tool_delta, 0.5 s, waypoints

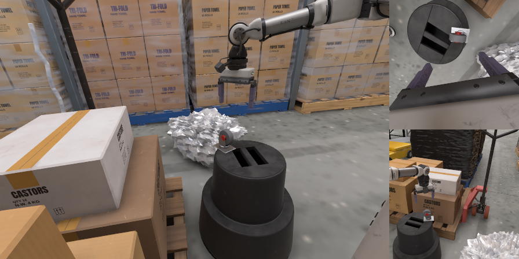R 142 200 650, 0 100 0, -78 0 63, 110. Camera 798, -2 43 90, 100 6 0

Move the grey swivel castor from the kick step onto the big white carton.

R524521609499500537500
